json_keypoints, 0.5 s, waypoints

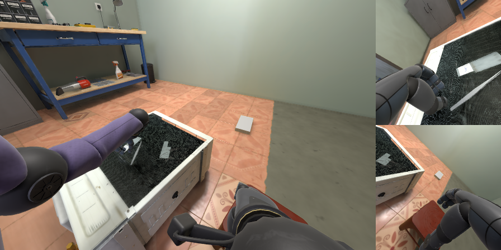R 413 16 494, 0 0 -100, 100 0 0, 83, tips 17 -11 104, 26 92 107, 7 92 107. L 483 491 373, 0 1 -100, 53 -85 -1, 16, tips 17 -25 105, 26 -56 107, 7 -56 107. Camera 284 47 780, 71 43 -56, 52 -85 0
{"right": {"points": [413.0, 16.4, 614.3, 361.4, 16.2, 494.4, 464.0, 16.2, 494.2], "thumb": [16.7, -10.8, 104.2], "index": [26.3, 91.7, 106.6], "middle": [7.2, 91.7, 106.6]}, "left": {"points": [483.3, 490.1, 493.2, 492.7, 475.5, 373.1, 473.4, 506.1, 373.4], "thumb": [16.8, -24.6, 105.5], "index": [26.3, -56.3, 106.8], "middle": [7.2, -56.3, 106.8]}}

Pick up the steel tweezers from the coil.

{"right": {"points": [413.1, 16.3, 614.2, 361.6, 16.2, 494.3, 464.2, 16.1, 494.1]}, "left": {"points": [479.5, 480.4, 433.4, 490.4, 464.0, 313.7, 471.2, 494.5, 313.1], "thumb": [16.8, -24.2, 105.5], "index": [26.3, -56.4, 106.9], "middle": [7.2, -56.4, 106.9]}}
